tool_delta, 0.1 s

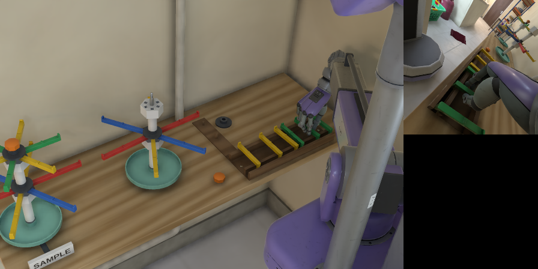R 395 1252 1452, 0 100 0, -77 0 -64, 17, tips 15 31 122, 23 64 123, 6 63 123, -9 31 79, -18 32 70. Base. Camera 1297, 2 66 75, 100 -3 0

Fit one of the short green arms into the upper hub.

R500500501500500500499t500501500i500499500m500500500r500500500l500500501 B500500500
